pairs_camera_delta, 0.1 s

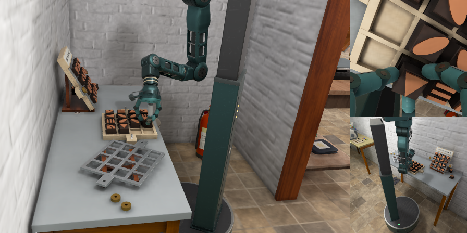R -119 13 1383, -13 89 44, -18 -45 87, 35, tips 0 -23 150, 25 14 152, -23 13 151. Base. Camera 637, 9 -91 -41

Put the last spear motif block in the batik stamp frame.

position x=-1 y=+0 z=-1 grip=-15 thumb thumb_x=+0 thumb_y=+3 thumb_z=-1 index index_x=-11 index_y=-5 index_z=-4 middle middle_x=+10 middle_y=-5 middle_z=-4 | base forward=+0 left=+0 turn_left=+0.0
